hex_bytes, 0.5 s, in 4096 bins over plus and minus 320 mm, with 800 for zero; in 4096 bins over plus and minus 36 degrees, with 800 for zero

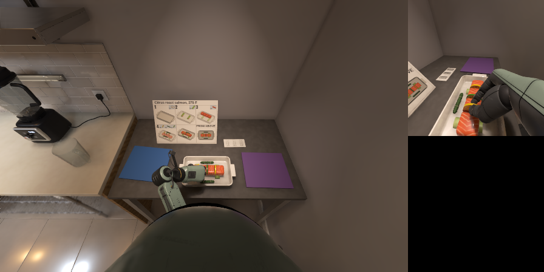R -30 767 410, 8 81 58, 99 0 -13, 0, tips 20 44 148, 23 64 150, 8 54 76, -14 51 67. Base. Head 0 50. Camera 1724, 0 77 64, 100 0 0

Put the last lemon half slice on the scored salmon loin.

8107FE8418347FD806FFB800800800800800800800800800800800800800800800800800
